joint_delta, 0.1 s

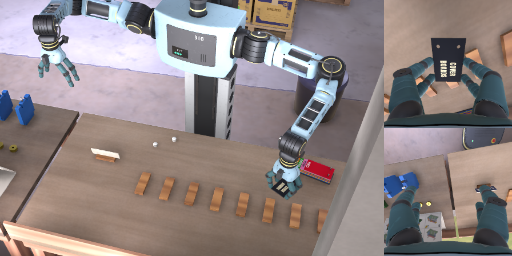R joints 153 85 -135 109 -79 105 114, 388 -413 265, 0 0 -100, 0 100 0, 112, tips 19 -66 131, 19 66 131, -19 66 131, -19 -66 131. L joints 105 87 -119 101 -92 75 82, 406 466 71, 1 0 -100, 37 93 0, 51, tips 19 34 131, 19 -33 131, -19 -33 131, -19 34 131. Torso joints 702. Base. Camera 1420 551 1352, -64 -27 -72, -39 92 0

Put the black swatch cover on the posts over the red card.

L500572512546472523346485t500498500i500503500m500503500r500497500 B500500500
